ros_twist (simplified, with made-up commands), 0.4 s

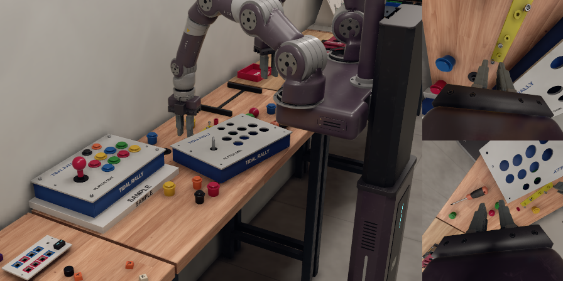R 290 -121 219, 0 0 -100, 55 83 0, 28. L 488 79 47, 0 1 -100, -98 -18 0, 22. Base. Camera -485 1558 893, 46 -77 -44, -86 -51 -1

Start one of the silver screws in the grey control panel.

right_twist: {linear: {x: 0.000, y: 0.000, z: 0.000}, angular: {x: 0.00, y: 0.00, z: 0.00}}
right_gripper: {position: 0.028}
left_twist: {linear: {x: 0.001, y: 0.000, z: -0.038}, angular: {x: -0.02, y: 0.01, z: 0.00}}
left_gripper: {position: 0.022}
cmd_vel: {linear: {x: 0.000, y: 0.000}, angular: {z: 0.000}}
